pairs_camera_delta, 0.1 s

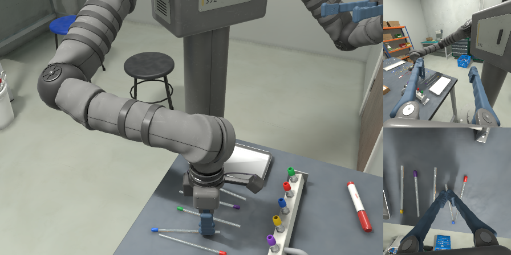R 33 214 776, 3 78 63, -5 63 -77, 0. L 353 -273 853, -98 18 -11, -17 -37 91, 124. Camera 676, -1 -78 -63

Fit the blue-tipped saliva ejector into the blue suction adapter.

R: position x=-2 y=-1 z=-5 rotation rx=+0.0 ry=-6.0 rz=-4.9 grip=+7
